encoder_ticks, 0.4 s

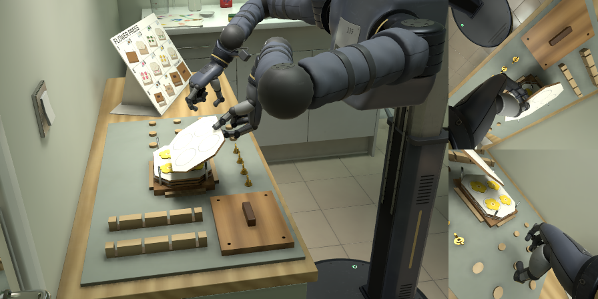R joints 75 70 -90 133 47 -59 55, 447 -215 101, 0 0 -100, 95 32 0, 33, tips 15 14 110, 16 80 111, 6 43 74, -10 40 66, -21 39 60. L joints 87 26 -96 132 54 -94 -75, 446 64 160, 92 -2 -39, 39 -1 92, 0, tips 14 -38 125, 23 -54 125, 6 -53 125, -11 -43 56, -22 -42 51. Torso joints 710. Base. Camera 594 1087 635, -13 -88 -46, -99 17 -3
2901,2845,1028,3556,2585,1379,2669,33,15,14,110,16,80,111,6,43,74,-10,40,66,-21,39,60,3041,2348,958,3552,2666,974,1194,0,14,-38,125,23,-54,125,6,-53,125,-11,-43,56,-22,-42,51,710,0,0,2048

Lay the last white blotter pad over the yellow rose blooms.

2901,2845,1028,3557,2585,1379,2669,33,15,14,110,16,80,111,6,43,74,-10,41,65,-21,39,60,3032,2236,930,3451,2607,963,1206,0,14,-52,121,23,-49,123,5,-46,121,-11,-43,55,-22,-42,51,710,0,0,2048
